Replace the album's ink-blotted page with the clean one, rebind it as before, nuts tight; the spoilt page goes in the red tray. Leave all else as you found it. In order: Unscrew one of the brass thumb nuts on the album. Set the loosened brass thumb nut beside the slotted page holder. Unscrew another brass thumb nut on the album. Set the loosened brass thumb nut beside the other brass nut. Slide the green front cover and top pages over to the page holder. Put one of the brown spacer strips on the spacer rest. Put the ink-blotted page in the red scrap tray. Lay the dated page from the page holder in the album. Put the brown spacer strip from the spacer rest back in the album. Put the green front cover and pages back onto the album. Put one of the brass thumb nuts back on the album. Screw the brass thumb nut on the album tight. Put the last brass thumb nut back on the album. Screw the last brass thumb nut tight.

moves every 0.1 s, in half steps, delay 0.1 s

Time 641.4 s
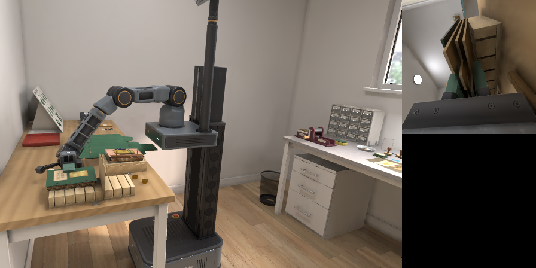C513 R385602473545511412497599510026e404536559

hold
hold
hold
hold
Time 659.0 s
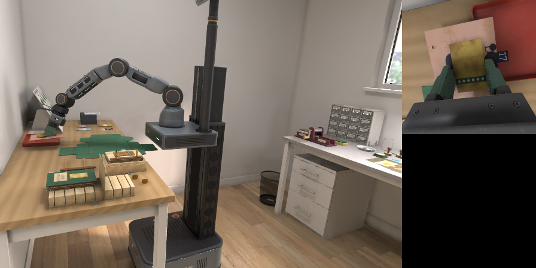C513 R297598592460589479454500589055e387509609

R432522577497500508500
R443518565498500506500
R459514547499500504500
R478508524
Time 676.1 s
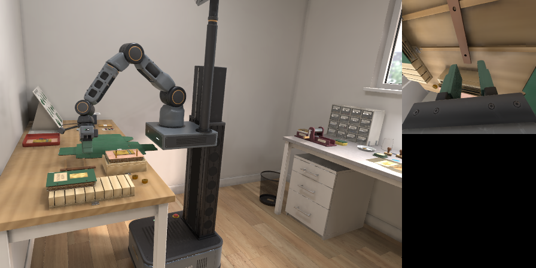C513 R377600526512597477455526586031e413487574

R474518454540502519500
R480526463532500518500
R488540479517500510500
R495538494508502503500
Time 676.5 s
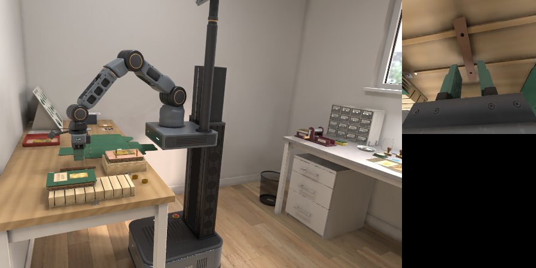C513 R373605518501600499454501589031e414497564

R497520500
hold
R502500501
hold
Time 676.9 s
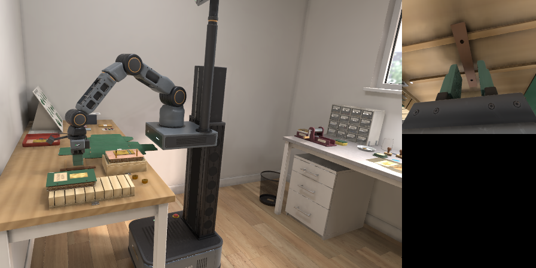C513 R372608518500600500455500589031e413499563

hold
R501514498
R501526496
R501528496
R501522498500500500469
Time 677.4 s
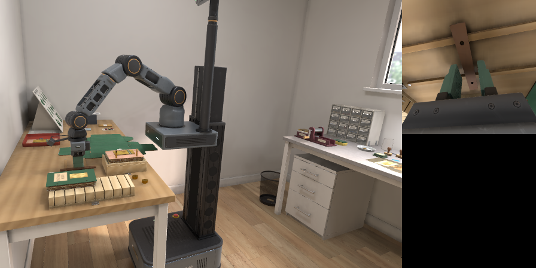C513 R372612518500600500455500589031e413501562

R500514500
R500506500
R500502500
hold
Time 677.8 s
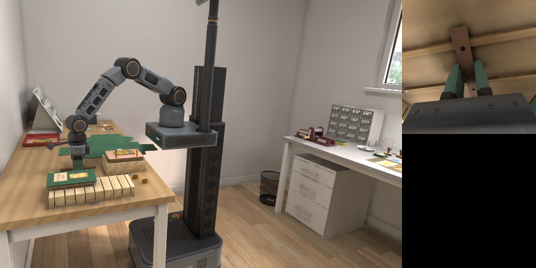C513 R373614518501600500455500589019e412503561

hold
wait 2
R503474502
R509444504
R517418507
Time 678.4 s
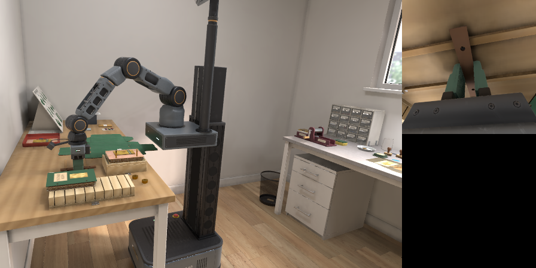C513 R373611518500600500455500589019e414498563

R527410510500498500500
R545418513
R565434515
R580458519
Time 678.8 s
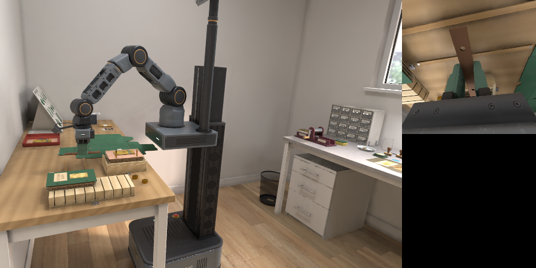C513 R381593520500600500454500589019e423484569

R592478520
R598494522
R599500520
R598504519
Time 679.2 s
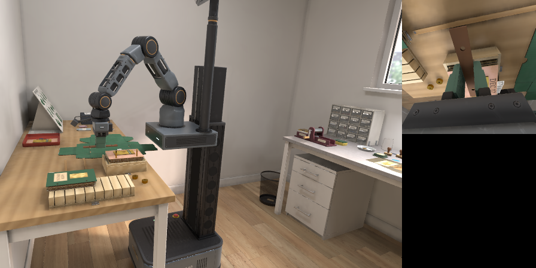C513 R400589525500600500454500589019e433475572

R595504519
R577502516
R555502513
R528500506
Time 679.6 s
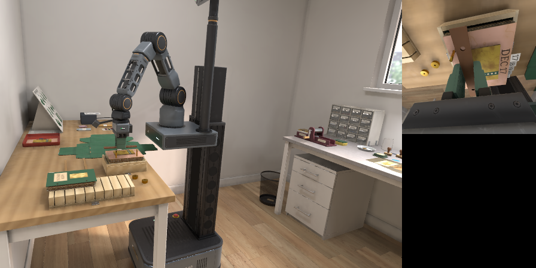C513 R418589529500600500454500589019e441471574

R509500501
hold
hold
R505500489
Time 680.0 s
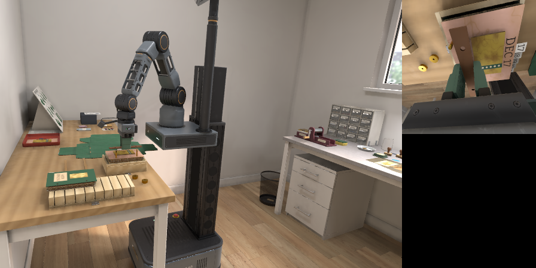C513 R420589529500600500454500589019e442470574

R511500478
R511504478
R509508484
R503510492
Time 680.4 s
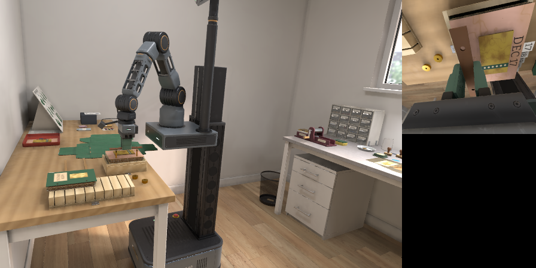C513 R422590526500600500454500589019e442472572

R500514497
R500524500
R500530500
R500532500
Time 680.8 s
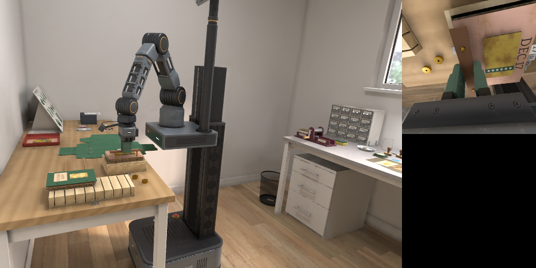C513 R423594525500600500454500589019e441474569

R500530500
R500520500
hold
hold
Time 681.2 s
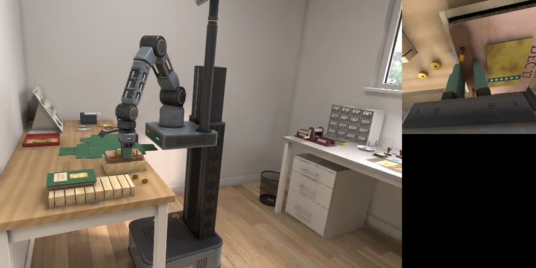C513 R423599525500600500454500589019e440476566

R500504500500500500510
hold
hold
hold
hold
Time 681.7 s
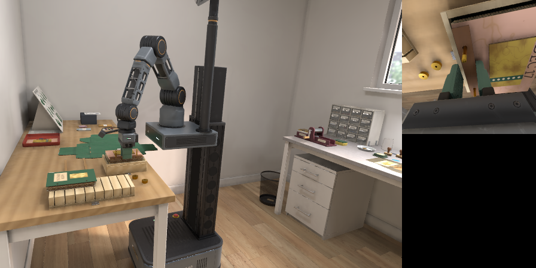C513 R423599524500600500454500589028e440477566

hold
R499488504
R498460503
R487444493491500496529
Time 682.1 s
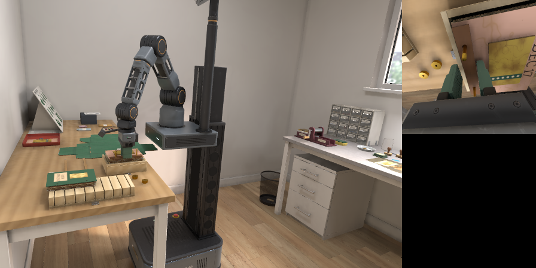C513 R422595525500600500454500589029e441475568

R472450480478500489500
R458468470468500482500
R448484460461500479500
R443494456456498478500
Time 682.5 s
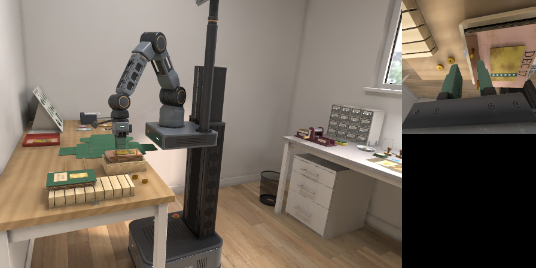C513 R415588519512597479456524587036e436472574

R441496455455498480500
R441494455455500480500
R440494457456500478500
R440494457455500477500
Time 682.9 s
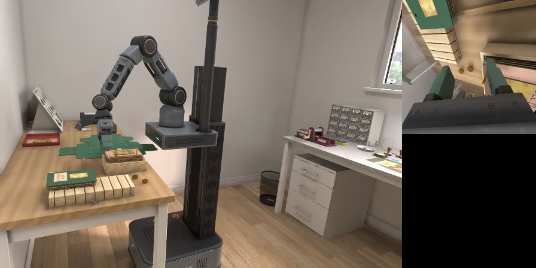C513 R402587509526583451462555574058e424479573

R440494457454500479500
R441492459454500479500
R441492459456500478500
R445504460456500478500
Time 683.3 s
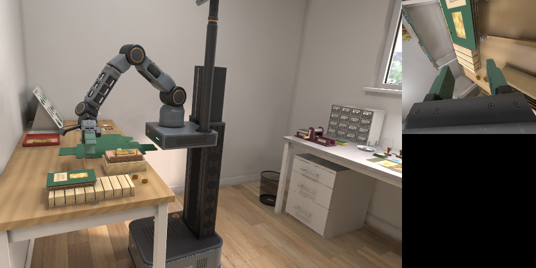C513 R389585500538558428474582551058e412491572

R452524460455500477500
R461546462458500477500
R469564465460500476500
R478564472465500480500
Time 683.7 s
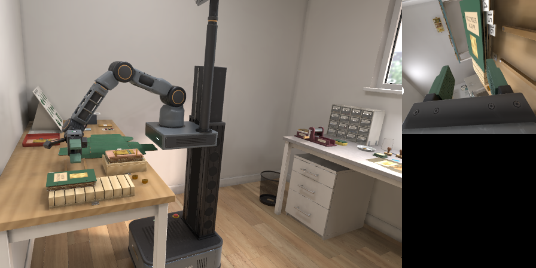C513 R380594492545526414489597524058e401515567

R487554481473500486500
R494532488484500491500
R499516494
hold
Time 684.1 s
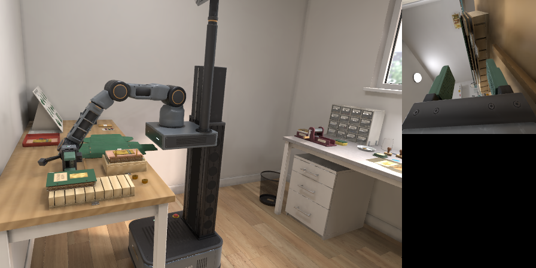C513 R378602489546511412497599510058e398531566

hold
hold
hold
R511502485500502500500
R519506470
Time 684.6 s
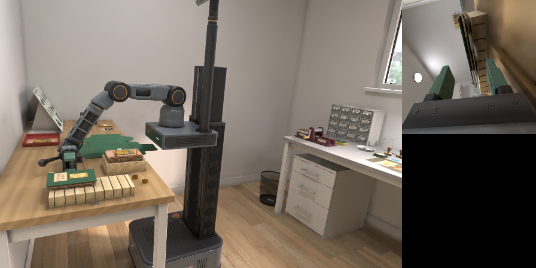C513 R379602488546511412497599511058e399531565

R523506462500502500500
R521504461
R520500462
R521500461
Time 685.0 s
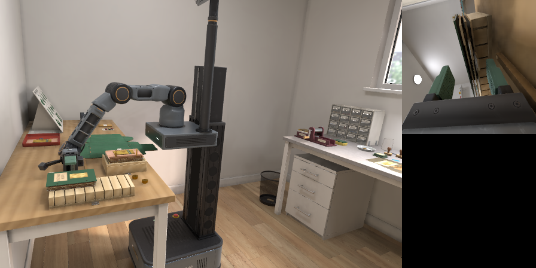C513 R384603480545511411497599511058e402533561

R517500466
R514500471500500500460
R508500481500500500460
R504500491500500500460
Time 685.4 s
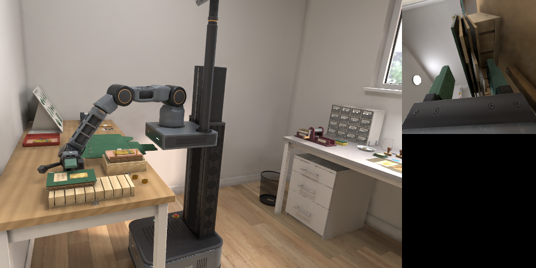C513 R387603473545511411496599511058e405534558

hold
hold
R499500502500500500464
hold
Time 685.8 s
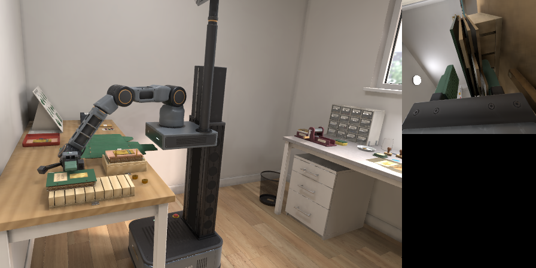C513 R387603473545511411496599511034e405534558

hold
hold
hold
hold
hold
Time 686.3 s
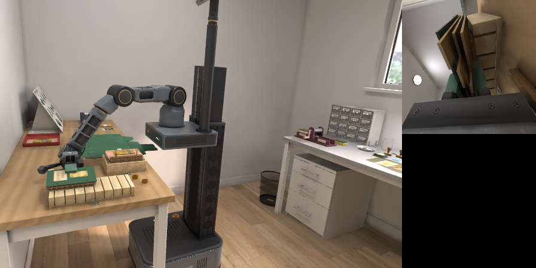C513 R387603473545511411497599510018e405535558

R502476504
R504450508
R508422520
R513416537
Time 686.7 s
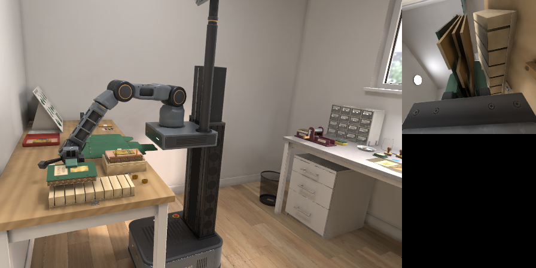C513 R388594475545511411496599511018e405524559

R523426561500498500500
R533448581
R540472595500498500500
R543490600
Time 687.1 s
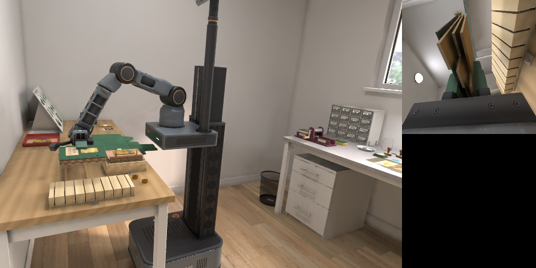C513 R394582491545512412496599511018e406505566

R545498602
R545500602
R544500603
R544500603
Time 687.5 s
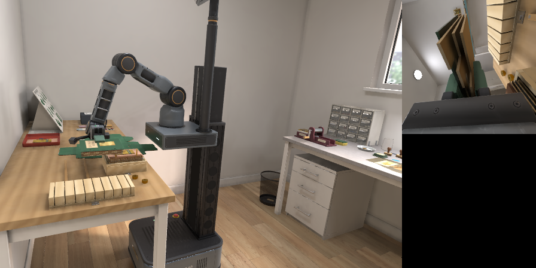C513 R403582513545512412496599511018e405496575

R545502602
R544502599500500500500
R538500587
R530500571
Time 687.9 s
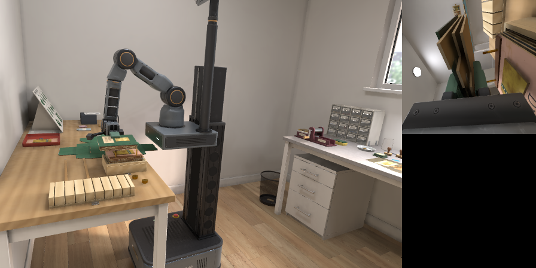C513 R412582533545512412496599512018e402492584

R519510546
R511516523
R504514508
hold
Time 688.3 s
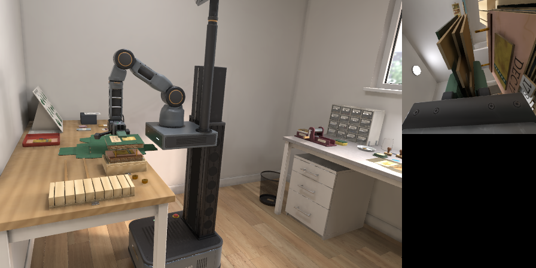C513 R415584540545512412496599512018e400493587

hold
hold
R502504501500498497500
R503508500496498495500
hold
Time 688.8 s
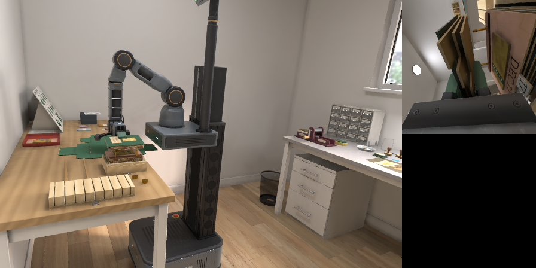C513 R415585540546511412498599511018e399495587

R500502500
hold
hold
R500504500
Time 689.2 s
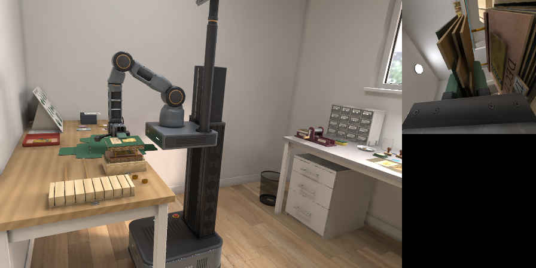C513 R415585540546510412498599510018e399496587

R500508500
R500512500
R500512500
R500512500
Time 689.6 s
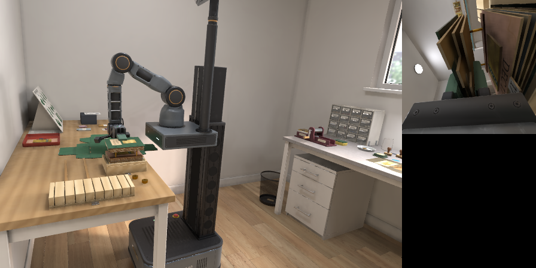C513 R415588540547510412498599510018e397498586

R500512500
R502512501
R502510501
R500512500503500500500
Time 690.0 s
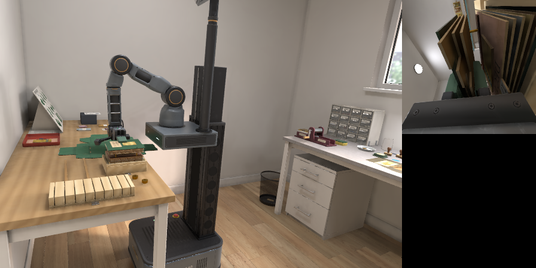C513 R415590540546509412498600509018e396500586

R500512500506500502500
R501510498508500506507
R501508498513500507500
R501506498511500505500
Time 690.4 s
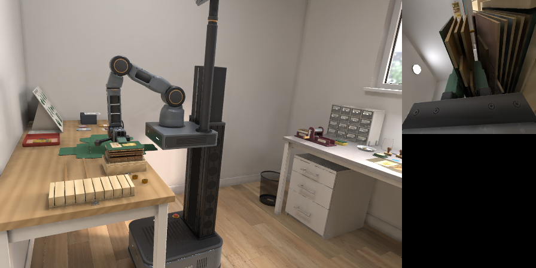C513 R415591540546512412496599511020e396500586

hold
hold
hold
hold
R500502500
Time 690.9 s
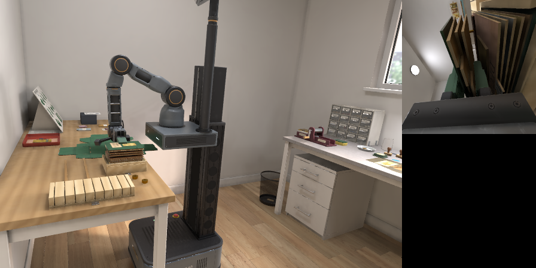C513 R415591540546512412496599512020e396500586

R500500500
hold
R499502502
hold
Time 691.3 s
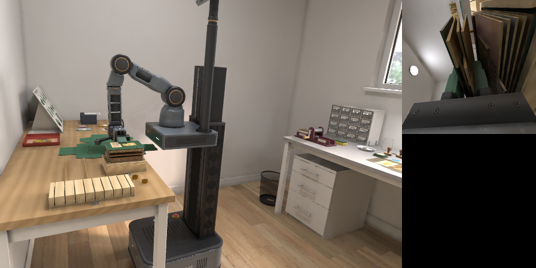C513 R415591540546514412495599513020e397499586

hold
R500496500
R500492500502500501500
R500488500500500500500
R500486500498500499500
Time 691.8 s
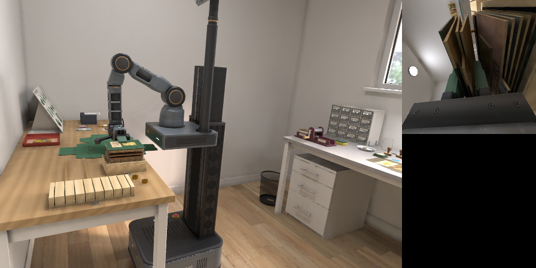C513 R415589540546514412495599513018e398497586

R500490500498500499500
hold
R500500500
hold
hold
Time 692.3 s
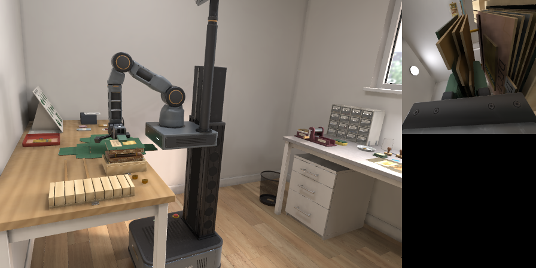C513 R415588540546514412495599513018e398497586

R500504500
R500508500500500500500
R500510500502500501500
R500510500
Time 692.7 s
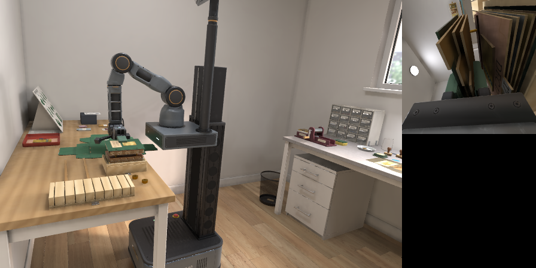C513 R415590540546514412495599513018e397498586

R500510500502500501500
R500510500503500500500
R500506500
R502502501500500500500
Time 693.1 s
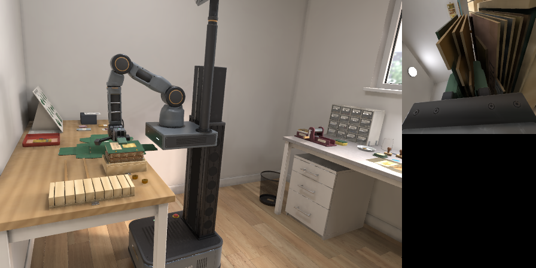C513 R415592540546516413495599515018e397499586

hold
R500500500
R500500500500500500510
R500500500500500500509
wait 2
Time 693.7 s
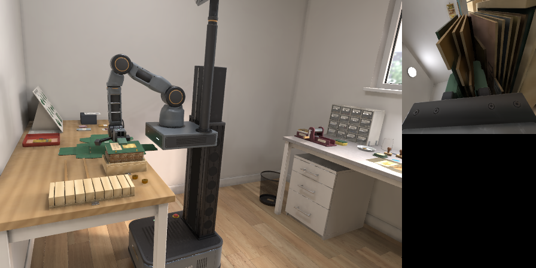C513 R415592540546516412494599515020e397499586

hold
hold
R497500500
R486498502
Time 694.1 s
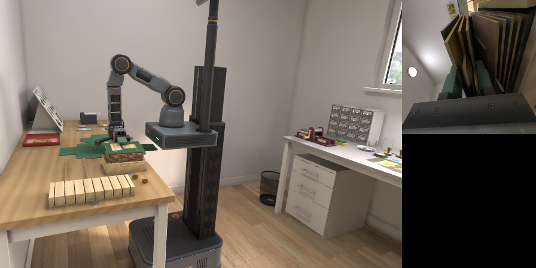C513 R415592540546515412495599515027e397499586

R470498503
R463496503
R463496503
R466496503
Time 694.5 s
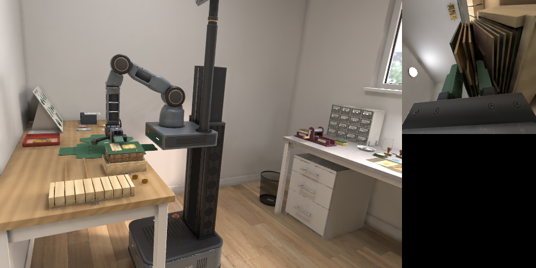C513 R409591540546516412495599515027e396499588

R466496505
R470496511
R477496518
R484506518
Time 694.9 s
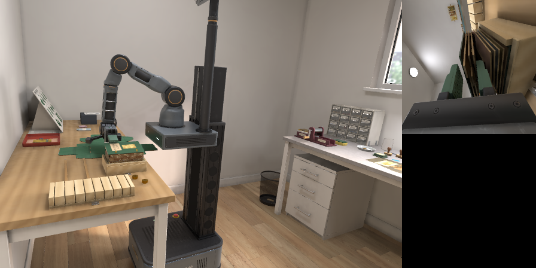C513 R403590542546516412494599515027e395499592

R492516514
R496524509
R495524511
R488512526502500501500
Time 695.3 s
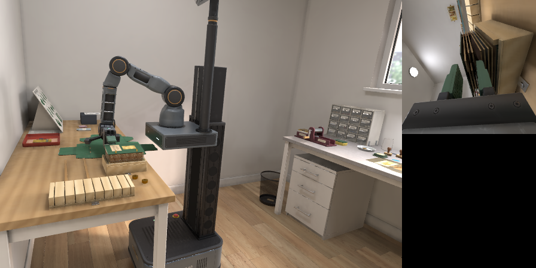C513 R401594545546515412494599515027e392503593

R483494540505500504500
R492462529516500509500
R509438509527500514512
R525428486535498523500
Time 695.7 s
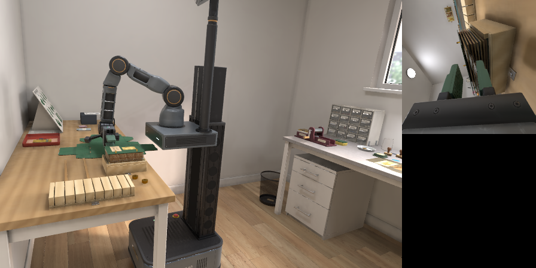C513 R399590551545524414490597522027e397492598

R536436474537494527500
R545460458537490527500
R550486445536486529500
R554500435536484529500
